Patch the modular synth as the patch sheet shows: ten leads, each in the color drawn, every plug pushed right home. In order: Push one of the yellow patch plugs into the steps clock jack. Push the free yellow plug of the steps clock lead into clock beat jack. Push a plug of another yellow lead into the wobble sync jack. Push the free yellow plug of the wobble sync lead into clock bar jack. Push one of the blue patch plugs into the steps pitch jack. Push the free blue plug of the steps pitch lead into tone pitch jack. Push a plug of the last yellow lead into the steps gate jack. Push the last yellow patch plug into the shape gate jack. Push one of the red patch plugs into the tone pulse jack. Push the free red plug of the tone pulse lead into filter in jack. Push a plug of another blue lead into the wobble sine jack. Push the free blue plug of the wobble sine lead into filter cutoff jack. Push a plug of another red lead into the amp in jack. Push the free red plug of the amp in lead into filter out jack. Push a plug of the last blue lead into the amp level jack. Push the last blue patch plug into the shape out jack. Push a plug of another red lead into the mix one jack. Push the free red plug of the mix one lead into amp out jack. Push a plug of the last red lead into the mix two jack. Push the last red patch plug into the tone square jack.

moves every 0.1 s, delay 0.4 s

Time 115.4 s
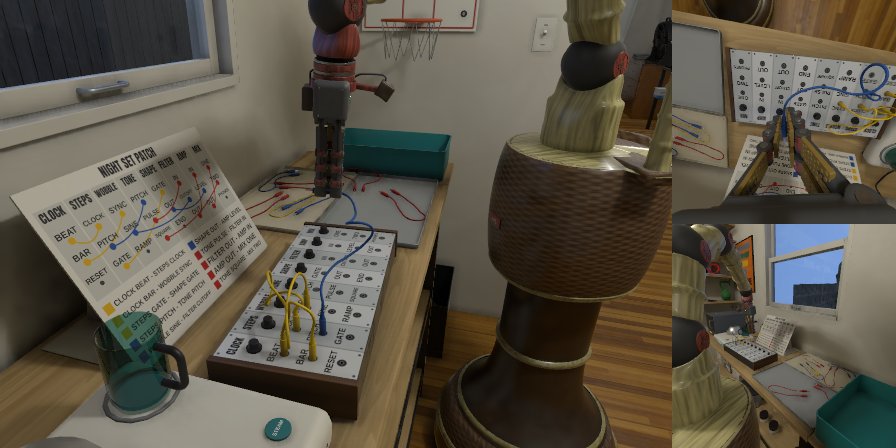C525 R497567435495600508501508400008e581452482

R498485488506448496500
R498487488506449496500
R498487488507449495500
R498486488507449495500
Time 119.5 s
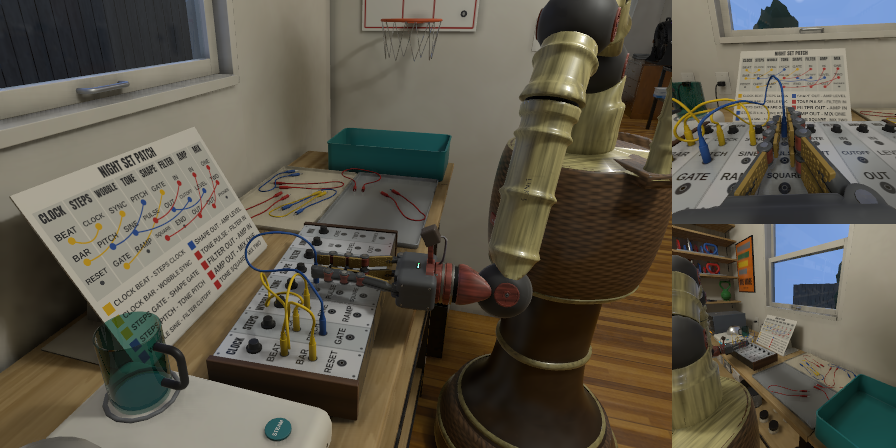C525 R495597413402500521521497598008e591505443

R501511501
R501513501
R501513502
hold
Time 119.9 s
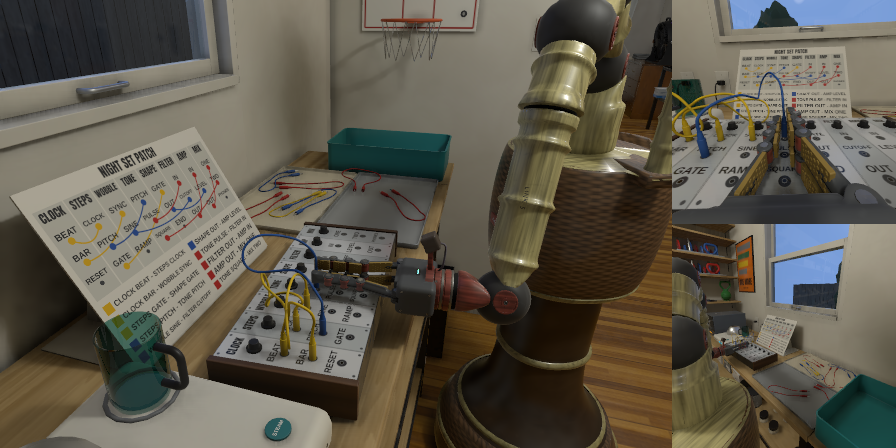C525 R495599413402498521521498598008e591508442

hold
R502504501
R502500501499499497510
R502500501499499497509
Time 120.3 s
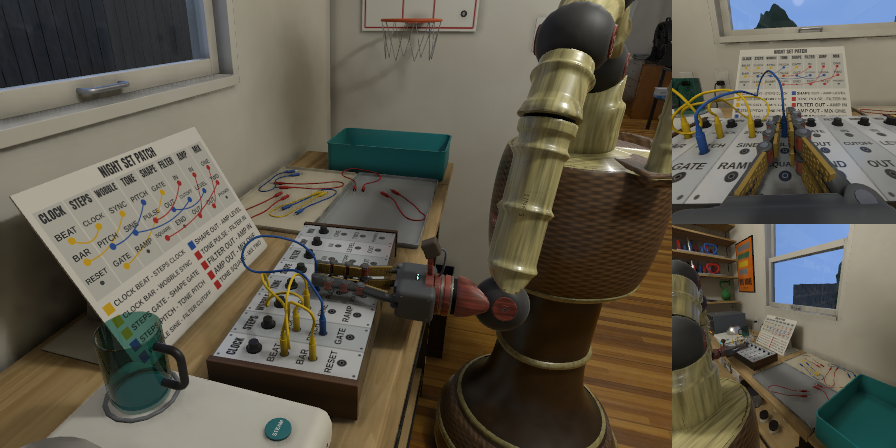C525 R495600413402497522522498598008e590511442

hold
R502500501e502505503
hold
R501496502500500500500
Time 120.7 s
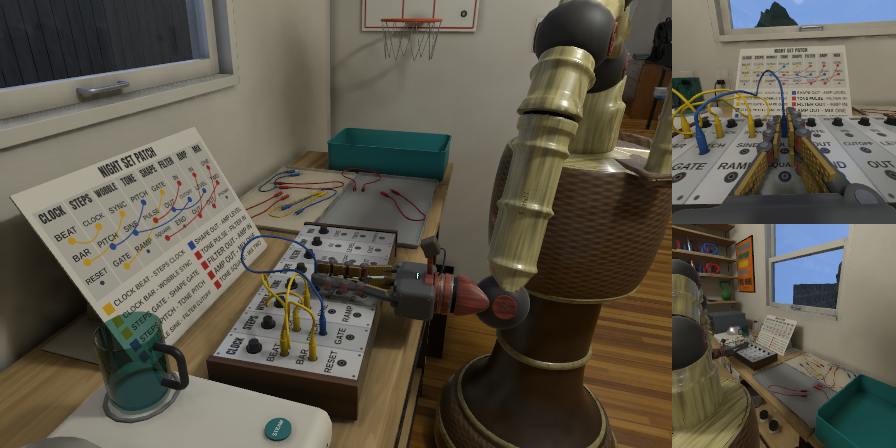C525 R495600413402499521521498598008e590509442

R503496502
R508497500
R516497497
R533496493
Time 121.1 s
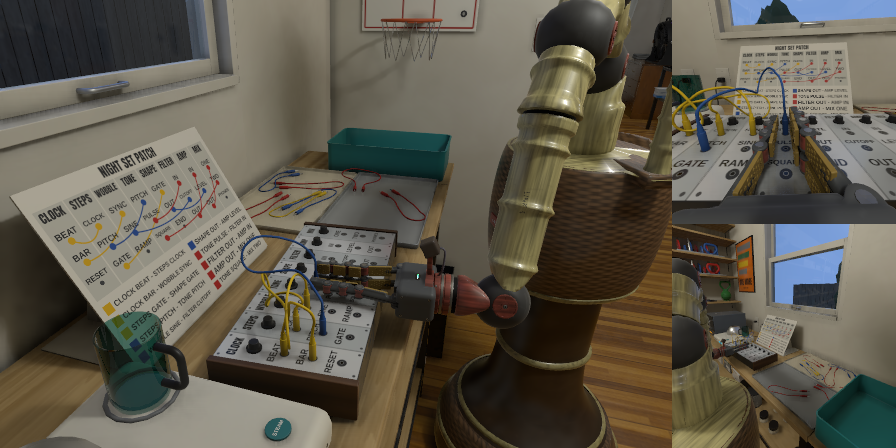C525 R495601413402500521521498598017e591509442

R549494490
R560491488
R558482490500501500507e536487492
R539463500
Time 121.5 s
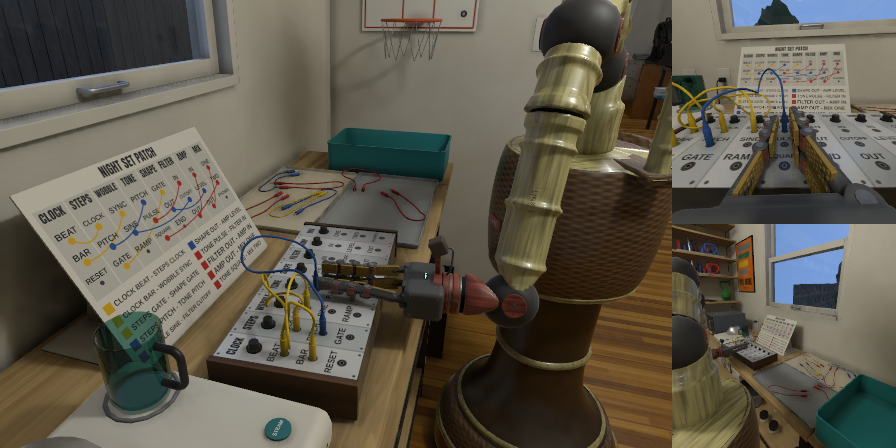C525 R502600411402500521521497598017e595508441

R518443510499501500500
R504432517496503500500
R500431520493507500500
R498435526486513499500
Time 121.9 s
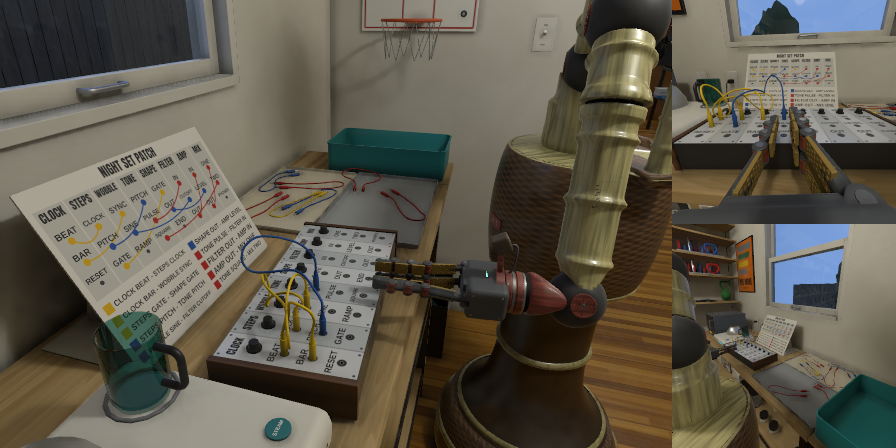C525 R523595408402500521521497598017e606503438

R495442534478520499500
R491458545472527501500
R487475555468531503500
R484490560467533505500
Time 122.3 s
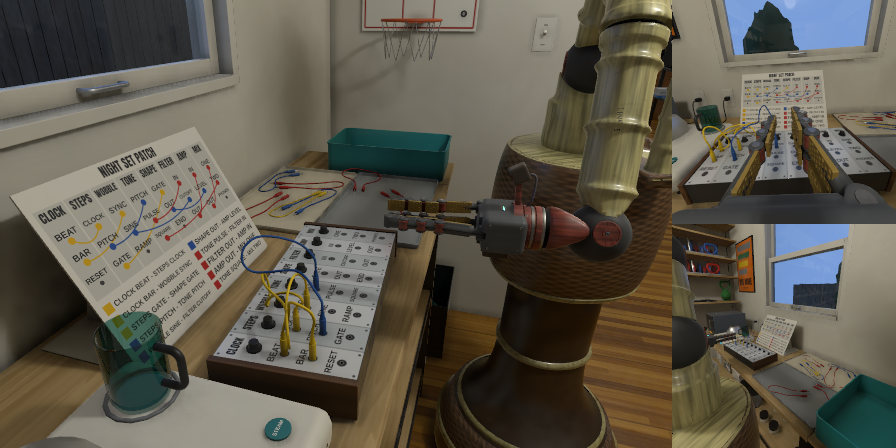C525 R524570415403502526526504597024e612481447

R483496561467534507500
R485500561468536510500
R485499560469537512500
R485500561471537514500
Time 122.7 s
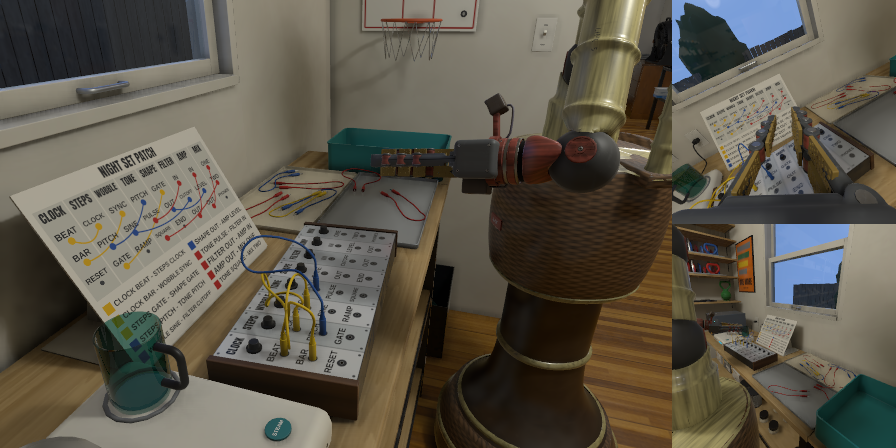C525 R520556433418519554557539572024e610466458

R485500561472537515500
R485501560474538516500
R485500558476539517500
R485500558478540518500
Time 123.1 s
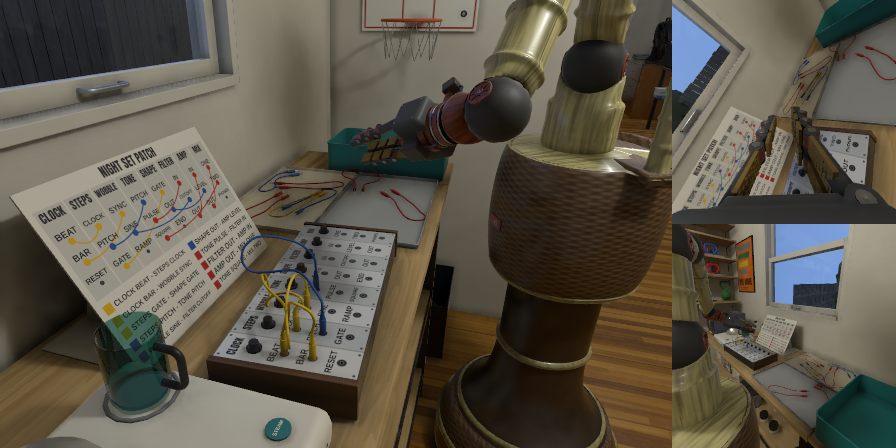C525 R513556457448540575572568514024e601462467

R485500558479541519500
R485500558481541519500
R485500557483542519500
R485500557484542519500
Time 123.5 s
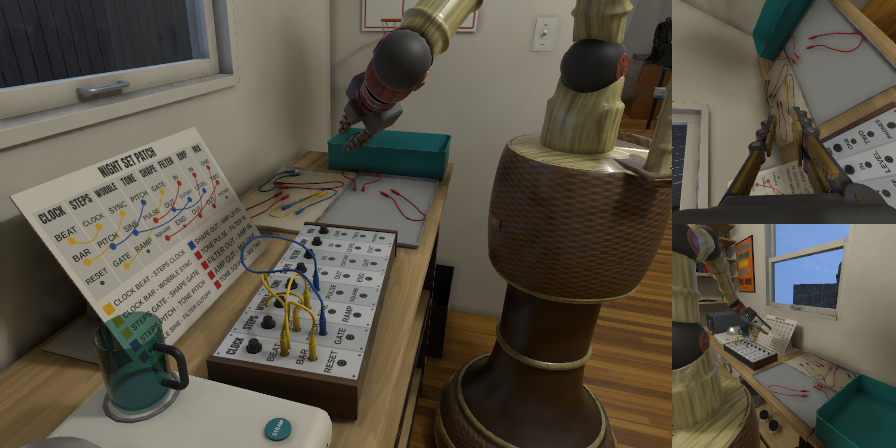C525 R505557484483562576539575447024e589458484

R484500557485543519500
R484500557486544518500
R484501557487544518500
R484500557488545518500
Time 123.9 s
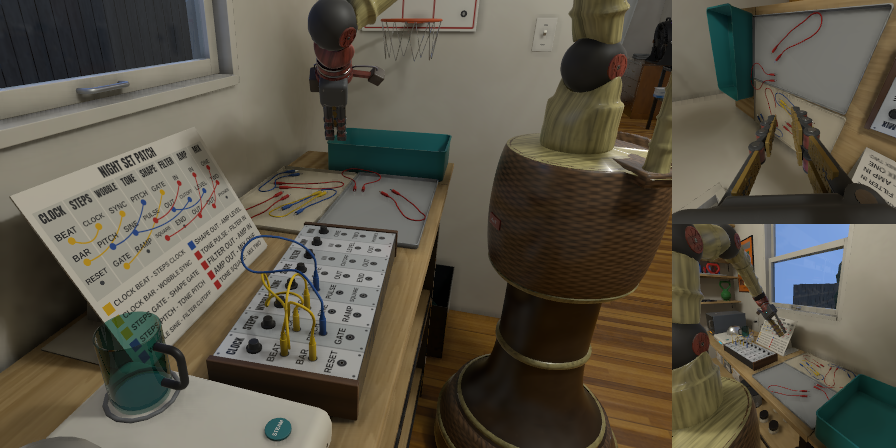C525 R498558504504577563487563423024e584457495

R484502556489546517500
R486512553489546516500
R487525547489546516500
R491541533490545515500
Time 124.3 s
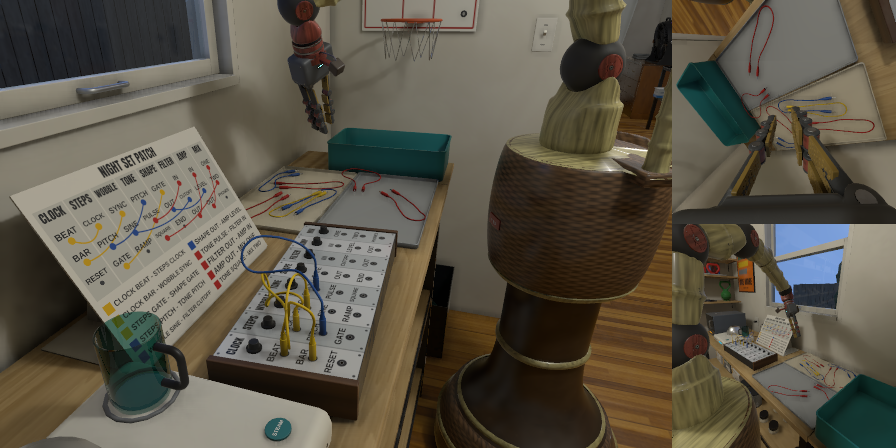C525 R489559530516592536423534447024e577457515

R495554518491543514500
R499563505493535511500
R501563499495526508500
R502554497497515505500
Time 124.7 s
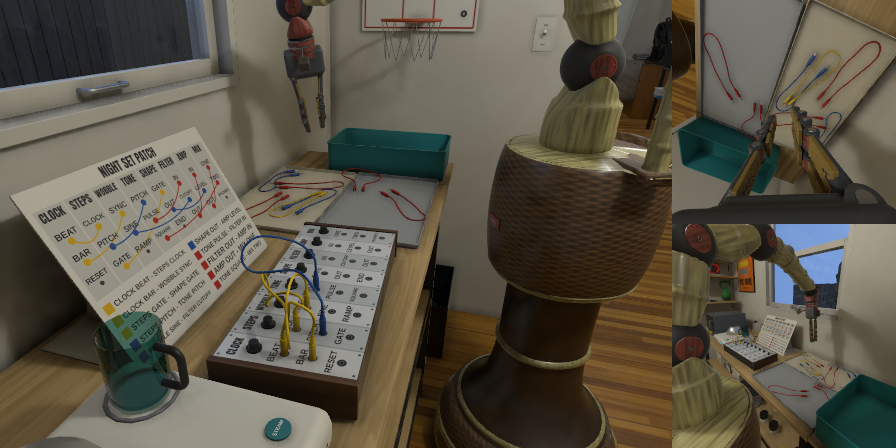C525 R483569549510599511401510504024e573461530

R502541498499506503500
R502525498
R502513498
R501505498
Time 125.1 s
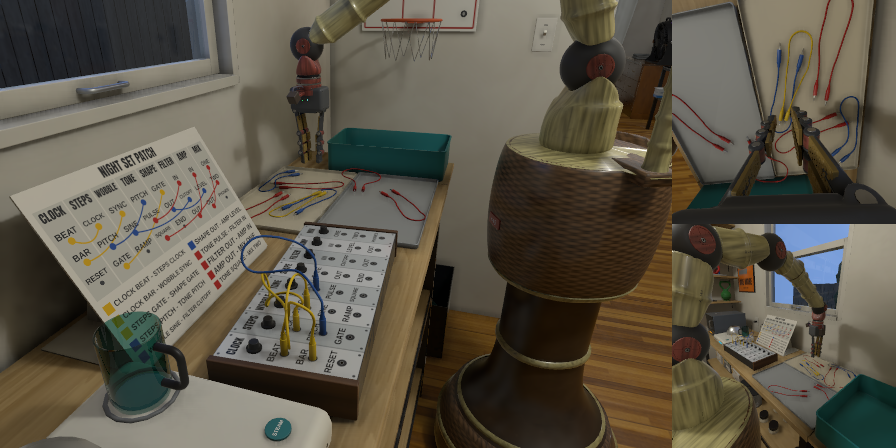C525 R482591551502600500409502542024e571468535

hold
hold
hold
hold
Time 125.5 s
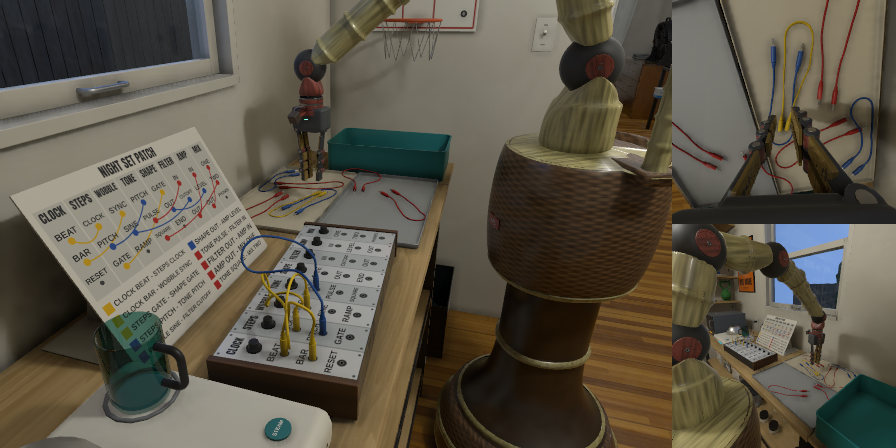C525 R482601550501600499410501544024e569473536

hold
R502498499
R502497498
hold
R501498499
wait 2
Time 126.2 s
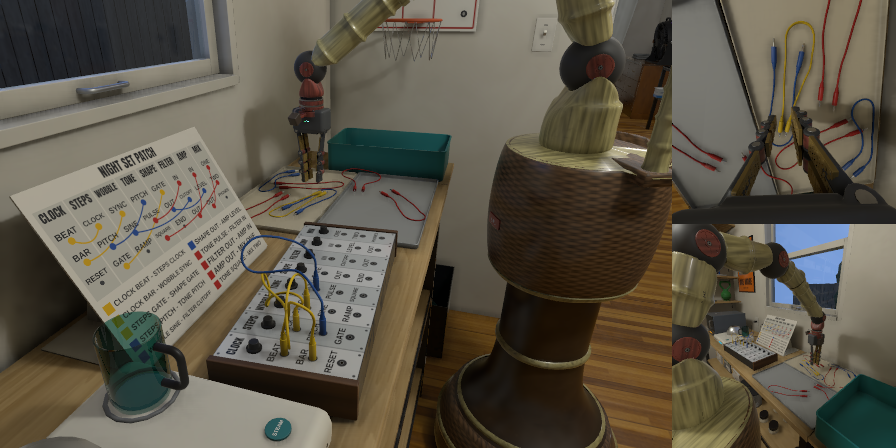C525 R482602550500600499410501544024e568473535

R499503495500501500486
R496509490
R491518483500502500500
R488525479500503501500
